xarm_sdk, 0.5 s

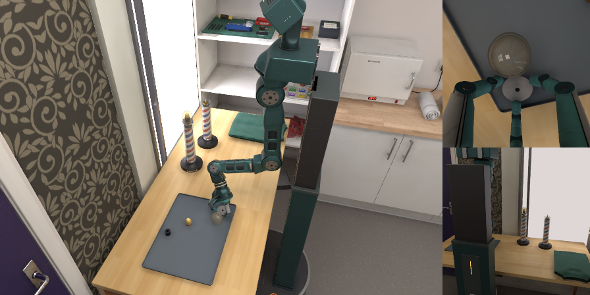R 245 92 28, 0 0 -100, 69 -72 0, 55, tips 0 -35 153, 30 17 153, -32 18 153. Base. Camera -56 1059 1271, 23 -73 -64, -96 -29 -1
arm.set_servo_cartesian([244.6, 91.8, 27.7, -180.0, 0.1, 43.9])
arm.set_gripper_position(315)
arm.move_thumb(0.0, -35.4, 152.7)
arm.move_index(30.3, 17.5, 152.6)
arm.move_middle(-31.9, 18.4, 152.5)
base.move(0.0, 0.0, 0.0)

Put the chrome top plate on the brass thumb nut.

arm.set_servo_cartesian([244.4, 89.3, 29.4, -179.9, -0.1, 43.9])
arm.set_gripper_position(397)
arm.move_thumb(0.0, -42.4, 152.7)
arm.move_index(36.3, 21.5, 152.6)
arm.move_middle(-36.9, 21.7, 152.5)
